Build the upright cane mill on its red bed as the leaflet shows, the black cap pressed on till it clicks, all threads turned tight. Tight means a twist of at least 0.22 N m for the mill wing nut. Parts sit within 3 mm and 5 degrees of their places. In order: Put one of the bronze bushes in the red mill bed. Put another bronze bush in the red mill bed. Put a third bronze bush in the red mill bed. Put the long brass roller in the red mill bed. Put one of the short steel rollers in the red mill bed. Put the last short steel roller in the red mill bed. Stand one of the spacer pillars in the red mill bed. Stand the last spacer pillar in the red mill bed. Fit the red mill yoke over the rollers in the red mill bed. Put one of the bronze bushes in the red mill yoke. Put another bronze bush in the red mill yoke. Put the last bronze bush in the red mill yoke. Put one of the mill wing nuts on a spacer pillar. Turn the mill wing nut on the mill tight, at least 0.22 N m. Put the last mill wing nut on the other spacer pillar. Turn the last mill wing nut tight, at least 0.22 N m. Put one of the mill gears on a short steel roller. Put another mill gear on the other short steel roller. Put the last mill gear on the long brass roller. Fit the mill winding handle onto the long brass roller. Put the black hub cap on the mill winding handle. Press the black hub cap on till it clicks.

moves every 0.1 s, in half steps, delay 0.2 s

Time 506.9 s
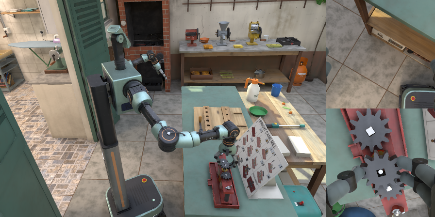C532 R579735470501600498596499472042t500471645i512528646m488532646e501675454 L490714733540590519543500410126t500575645i512426647m488426647e394684697

R497510501
R496510500
R497508498
R498508499500498500500
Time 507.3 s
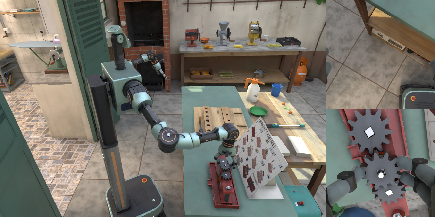C532 R579737470500600498596499472042t500471645i512528646m488532646e501677455 L490714733540590519543500410126t500575645i512426647m488426647e394684697

R497508501500496500500
R497508501500494500500
R498508499500494500500
R498506499501494498500
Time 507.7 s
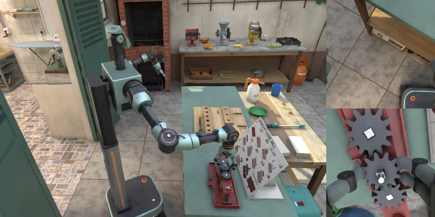C532 R579740470500600498596499474042t500471645i512528646m488532646e501679456 L490714733540590519543500410126t500575645i512426647m488426647e394684697

hold
hold
Rt500516495i500494499m500482495
Rt500505499i500498500m500494499
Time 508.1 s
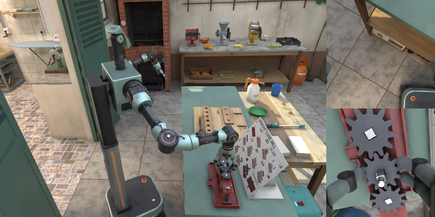C532 R580741470501600499597499477042t500471645i512528646m488532646e501679456 L490714733540590518543500410126t500575645i512426647m488426647e394684697

Rt500499500i500501500m500501500
R496500500t500498500i500502500m500502500
Rt500497500i500504500m500503500
Rt500496500i500505500m500504500
Rt500493500i500509500m500506500
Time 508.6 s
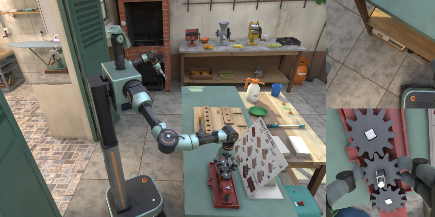C532 R579741470501600499597499477046t500469645i512529646m488534647e501679456 L490714733540590518543500410126t500575645i512426647m488426647e394684697

Ri500507500m500504500
R498498499t500496500i500504500m500501500
Rm500498500
R498494499
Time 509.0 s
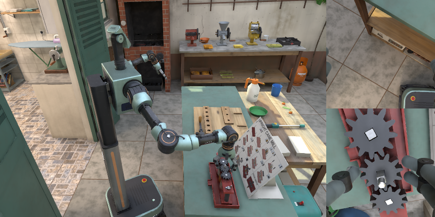C532 R579741470501600499597499477059t500462645i512537646m488539646e501679456 L490714733540590518543500410126t500575645i512426647m488426647e394684697

R497476501
R496454502498502499500t500504500i500496500m500496500
R489438514495518497500t500510500i500495500m500490500
R478434531491534492500m500494500
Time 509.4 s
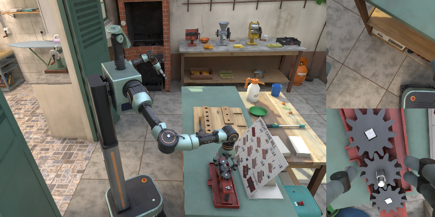C532 R580738470501600499597499477059t500461645i512537646m488538647e501676455 L490714733540590518543500410126t500575645i512426647m488426647e394684697

R465456551489548488500t500505500i500495500m500495500
R456482567488556485500t500503500i500495500m500496500
R451496578489562484500i500495500
R453500579490562482500t500503500i500498500
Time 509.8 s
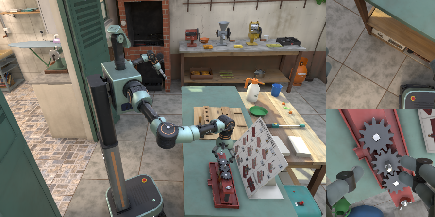C532 R576728476505600492590492457045t500470645i512533647m488531647e500664450 L490714733540590519543500410126t500575645i512426647m488426647e394684697

R458500570491558480500t500510498i500494499m500494499
R466498554493548481500t500500501i500499500m500499500
R476496534496532488500t500498500
R489498514t500495501
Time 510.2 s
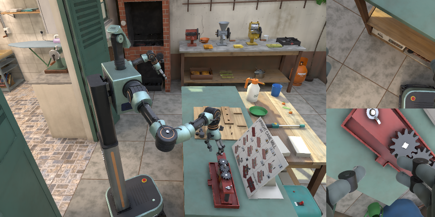C532 R566728493513597479559476423034t500475645i512527646m488526646e498679454 L490714733540590519543500410126t500575645i512426647m488426647e394684697

hold
R498500496500500500500
hold
hold
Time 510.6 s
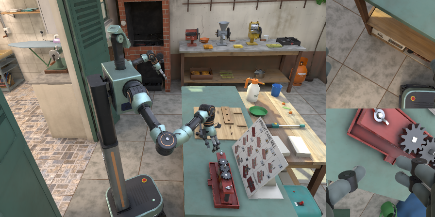C532 R564728497514596477550473418038t500472645i512527646m488527647e498684457 L490714733540590518543500410126t500575645i512426647m488426647e394684697

B501503502
B505511506
B511523513
B516536520
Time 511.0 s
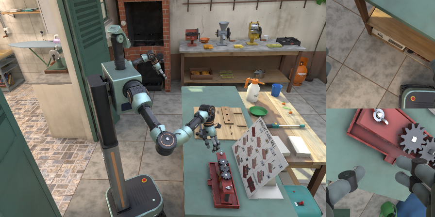C532 R565728497514596477550473418038t500472646i512527646m488527647e498684457 L489714733540590519543500410126t500575645i512426647m488426647e394684697

B520546526
B524555531
B526558533
B526559534
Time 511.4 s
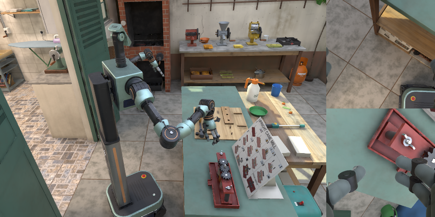C532 R568728523516596478555473421038t500472646i512527646m488527647e506684485 L478714755538590521549500413126t500575645i512426647m488426647e383684716

B525557533
B523553531
B519544526
B515535521
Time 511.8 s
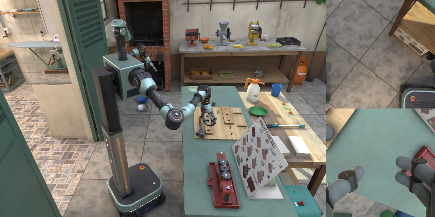C532 R570728566518596479563472427038t500472646i512527646m488527647e512683519 L458714787536590525557500418126t500575645i512426647m488426647e367684738

B511525515
B506512507
hold
hold
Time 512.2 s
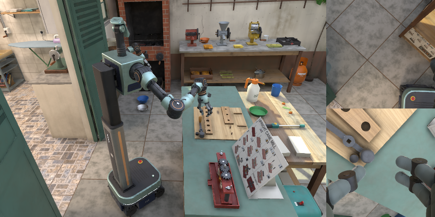C532 R569728588519596480566472431038t500472646i512527646m488527647e513683534 L445715803535590526561499421126t500575645i512426647m488426647e360684747

hold
hold
hold
hold
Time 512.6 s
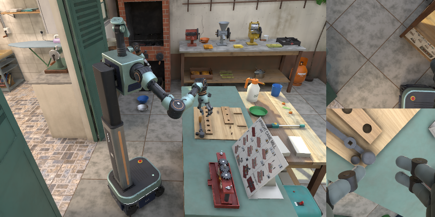C532 R570728587519596480567473431038t500472646i512527646m488527647e514684535 L446714802535590527561500421126t500575645i512426647m488426647e360684747

hold
hold
hold
hold
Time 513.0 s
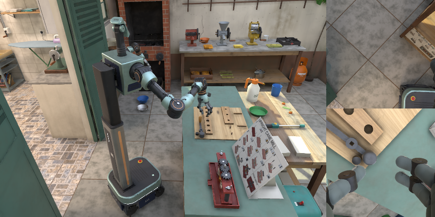C532 R569728589519596480567472431038t500472646i512527646m488527647e514684535 L445714804535590526561499421126t500575645i512426647m488426647e360684747

R497518505
R495538511500502500500
R495562511
R497578505
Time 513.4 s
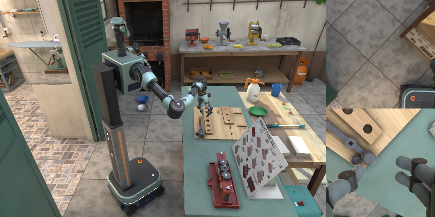C532 R569731589519596480567473431038t500472646i512527646m488527647e512689538 L445714803535590527561500421126t500575645i512426647m488426647e360684747

R497588501500502500500
R497586498
R497576501501502498500
R497560501
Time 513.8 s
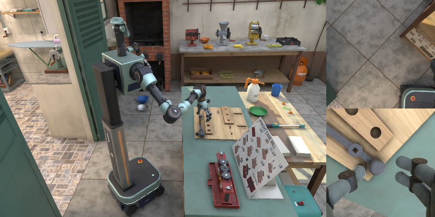C532 R569745590518596480566473430038t500472646i512527646m488527647e507700543 L445714803535590527561500421126t500575645i512426647m488426647e360684747

R498534499
hold
R499498497
hold
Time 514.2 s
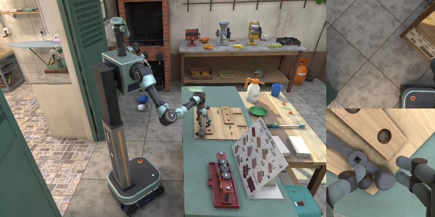C532 R569758591518596480565473429038t500472646i512527646m488527647e501707547 L445714803535590527561500421126t500575645i512426647m488426647e360684747

R498498499
hold
R500508500500502500500
R500524500
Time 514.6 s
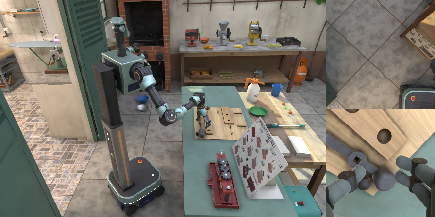C532 R569758591518596480565473429038t500472646i512527646m488527647e501707547 L445714803535590527561500421126t500575645i512426647m488426647e360684747

R497534501
R498532499
R498520499
R499508497
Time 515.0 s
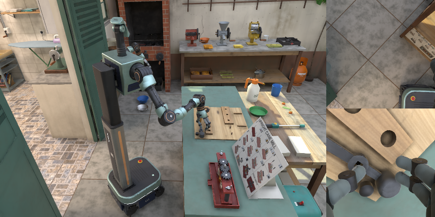C532 R569764591518596480564473428038t500472646i512527646m488527647e499711550 L445714803535590527561500421126t500575645i512426647m488426647e360684747

hold
hold
R498498499
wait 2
R501498498
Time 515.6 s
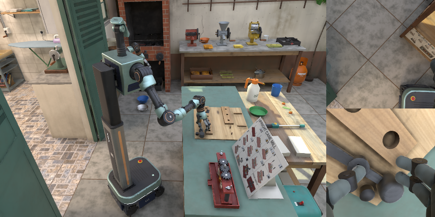C532 R569765591518596480564473428038t500472646i512527646m488527647e498711550 L445714803535590527561500421126t500575645i512426647m488426647e360684747

hold
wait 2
R498500499498500499500
hold
R497502498
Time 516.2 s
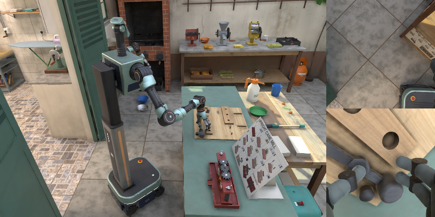C532 R569765591518596479564472429038t500472646i512527646m488527647e498711551 L445714803535590527561500421126t500575645i512426647m488426647e360684747

R497504498
R497504498
R496504500
R491502499
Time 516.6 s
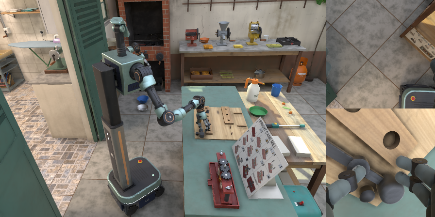C532 R569766591519596479564472429038t500472645i512527646m488527647e498712551 L445714803535590527561500421126t500575645i512426647m488426647e360684747

R486502500
R485500498
Rt500496501
hold
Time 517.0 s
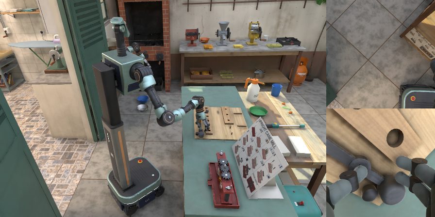C532 R567766591519596479564472429036t500474645i512527646m488527647e497712550 L445714803535590527561500421126t500575645i512426647m488426647e360684747

R497500498t500495501
Rt500495501
R498494499t500495501
R498480499t500494501
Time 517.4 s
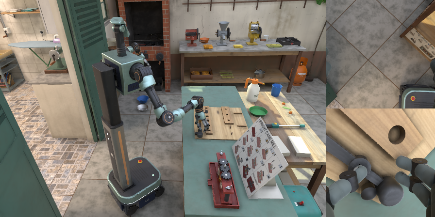C532 R566766591519596479564472429037t500473645i512527646m488527647e497712550 L445714803535590527561500421126t500575645i512426647m488426647e360684747

R498472499502494501500
R496482502502484504500t500499500
R494494501502474508500t500503500
R492500505503468511500
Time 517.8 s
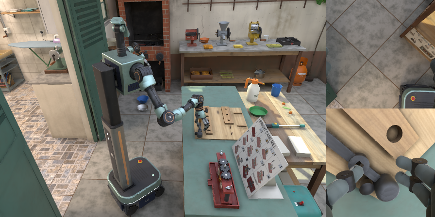C532 R566762591518596480568473432042t500468646i512527646m488527647e498710547 L445714803535590527561500421126t500575645i512426647m488426647e360684747

R492500505503466511500
R492500505504466512500
R492500505504466512500
R492500505504466512500
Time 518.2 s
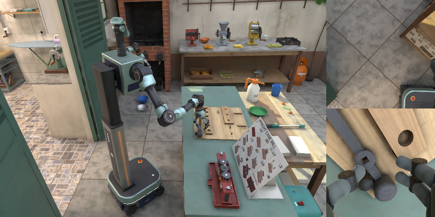C532 R565763593514598486584481450039t500471646i512527646m488527647e499708545 L445714803535590527561500421126t500575645i512426647m488426647e360684747

R492500505506466513500
R492500505507468511500
R492500505507468511500
R492500502507468511500
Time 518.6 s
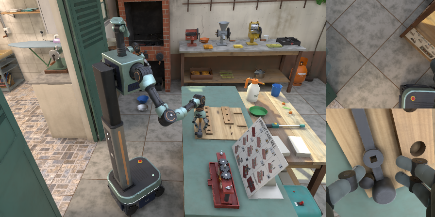C532 R563763594509599492594489469039t500471646i512527646m488527647e500706544 L445714803535590527561500421126t500575645i512426647m488426647e360684747

R493498503508470510500
R493500503508474510500
R494500501506480506500
hold
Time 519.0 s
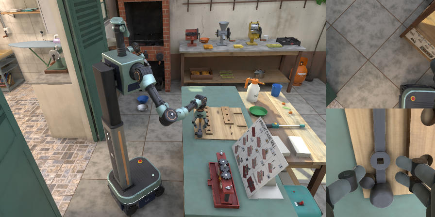C532 R562763595502600498599497490039t500471646i512527646m488527647e501704543 L445714803535590527561500421126t500575645i512426647m488426647e360684747

R498498499502498501500
hold
hold
R497506501500508500500
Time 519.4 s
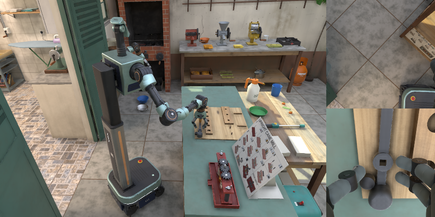C532 R561763596500600501600500497039t500471646i512527646m488527647e502703542 L445714803535590527561500421126t500575645i512426647m488426647e360684747

R497514501500516500500
R496522500498518499500
R498526499498514499500
R497526501
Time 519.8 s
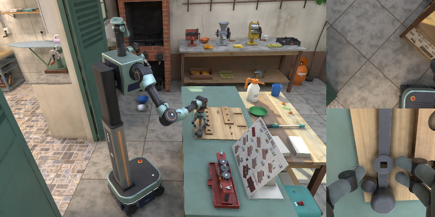C532 R561765596500600500599500489039t500471646i512527646m488527647e501704543 L445714803535590527561500421126t500575645i512426647m488426647e360684747

R498520499
hold
hold
R498498499
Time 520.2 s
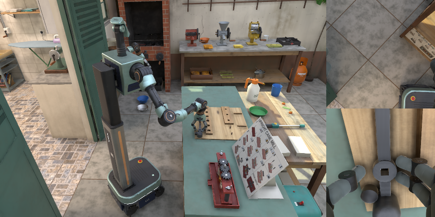C532 R561771596500600500599500485039t500471646i512527646m488527647e499708546 L445714803535590527561500421126t500575645i512426647m488426647e360684747

Rt500509499i500492500m500492500
Rt500513499i500488500m500488500
Rt500512500i500488500
Rt500505498i500497498m500496498
Rt500514493i500490495m500489495
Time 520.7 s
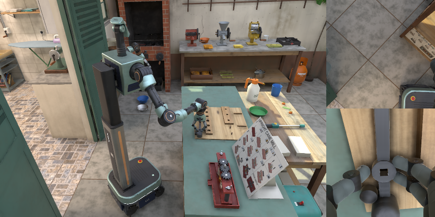C532 R561771596500600500599500485025t500480645i512522647m488522647e499708546 L445714803535590527561500421126t500575645i512426647m488426647e360684747

Rt500525485i500482491m500481490
Rt500526485i500480491m500479490
Rt500527485i500479491m500478490
Rt500529485i500476490m500475490
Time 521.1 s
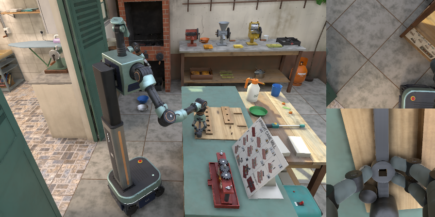C532 R561771596500600500599500485022t500482644i512520645m488520646e499708546 L445714803535590527561500421126t500575645i512426647m488426647e360684747

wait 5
R498494499
hold
hold
hold
R498474499500488500500
R498452499500474500500
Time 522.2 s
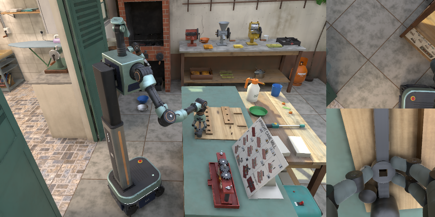C532 R561771596500600500599500485021t500482643i512520645m488520646e499708546 L445714803535590527561500421126t500575645i512426647m488426647e360684747

R501438498501452498500
R501430498503432499500
R501424498502418501500
R503426499500414500500
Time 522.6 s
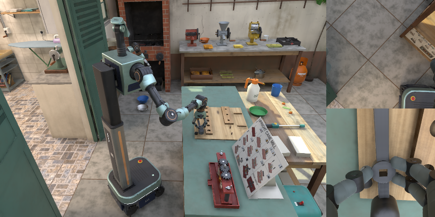C532 R561762596500600500600500510021t500482643i512520646m488520646e502704543 L445714803535590527561500421126t500575645i512426647m488426647e360684747

R504426500501414498500
R507424500501412498500
R512426500500412500500
R515426498502410501500
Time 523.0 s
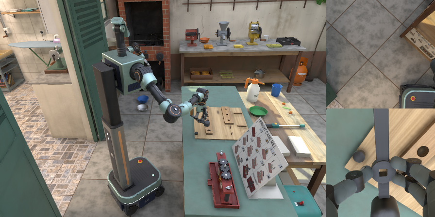C532 R563745596501600501570499571021t500482643i512520646m488520646e509690536 L445714803535590527561500421126t500575645i512426647m488426647e360684747

R522430499503412499500
R529434499501412498500
R537442502501412498500
R543454503501418498500
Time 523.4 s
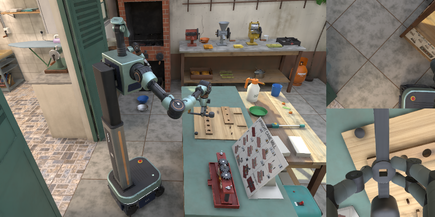C532 R568731596500600502513498599021t500482643i512520646m488520646e515684536 L445714803535590527561500421126t500575645i512426647m488426647e360684747

R541470502501434498500
R532482501499452497500
R517490499498472499500
hold
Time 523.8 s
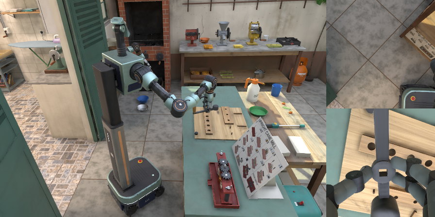C532 R576725597500600503466497594021t500482643i512520646m488520646e519689545 L445714803535590527561500421126t500575645i512426647m488426647e360684747

hold
hold
hold
hold
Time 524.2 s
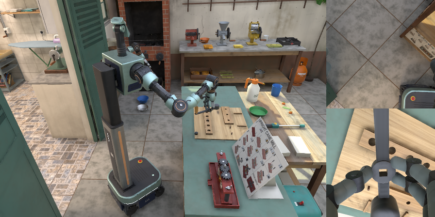C532 R577725597500600502461498592021t500482643i512520646m488520646e519690546 L445714803535590527561500421126t500575645i512426647m488426647e360684747

R496498500
hold
hold
R497494498
hold
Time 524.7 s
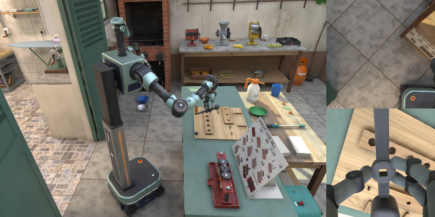C532 R577725597500600502462498592021t500482643i512520646m488520646e519690546 L445714803535590527561500421126t500575645i512426647m488426647e360684747

B500499499
B501494492
B503483479
B504470463
B505458448
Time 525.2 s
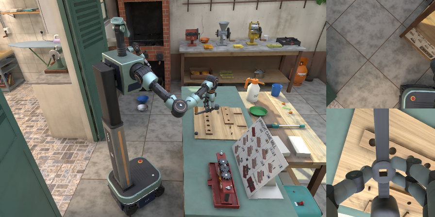C532 R577725596500600502462498593021t500482643i512520646m488520646e519690545 L447714803535590526561499421126t500575645i512426647m488426647e361684747

B506449437
B506443430
B506440425
B506440425
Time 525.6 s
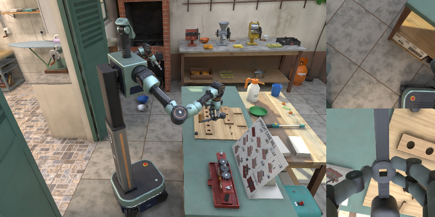C532 R584726556500600502478498597021t500482643i512520646m488521646e517690510 L489714781539590520547500412126t500575645i512426647m488426647e400684739

R490492501501500498500 B506443429
B505449436
B504460448
R493490507 B504469459
